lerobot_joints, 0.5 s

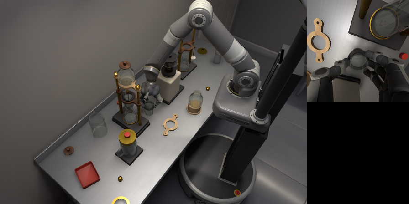R joints -8 39 5 115 -5 26 0, 537 119 878, 3 7 -100, 100 5 3, 50, tips 0 -35 175, 30 29 177, 0 38 178, -30 29 177. Torso joints 832. Base. Camera 123 1011 2064, 26 -59 -77, -91 -41 1
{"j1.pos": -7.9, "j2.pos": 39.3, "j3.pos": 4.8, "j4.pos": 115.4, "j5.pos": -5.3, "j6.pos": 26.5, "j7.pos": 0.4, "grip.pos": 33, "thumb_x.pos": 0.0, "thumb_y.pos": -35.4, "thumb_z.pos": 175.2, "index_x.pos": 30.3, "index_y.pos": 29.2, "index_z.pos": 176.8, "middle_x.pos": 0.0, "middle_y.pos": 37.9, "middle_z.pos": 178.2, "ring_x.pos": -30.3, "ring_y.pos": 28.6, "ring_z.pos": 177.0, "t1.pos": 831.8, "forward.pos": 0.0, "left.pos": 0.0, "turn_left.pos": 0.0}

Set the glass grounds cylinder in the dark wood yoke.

{"j1.pos": -7.5, "j2.pos": 33.9, "j3.pos": 5.0, "j4.pos": 116.0, "j5.pos": -6.5, "j6.pos": 32.2, "j7.pos": -1.2, "grip.pos": 23, "thumb_x.pos": 0.0, "thumb_y.pos": -27.1, "thumb_z.pos": 173.4, "index_x.pos": 30.3, "index_y.pos": 27.2, "index_z.pos": 176.8, "middle_x.pos": 0.0, "middle_y.pos": 26.0, "middle_z.pos": 175.9, "ring_x.pos": -30.3, "ring_y.pos": 28.6, "ring_z.pos": 176.6, "t1.pos": 831.9, "forward.pos": 0.0, "left.pos": 0.0, "turn_left.pos": 0.0}
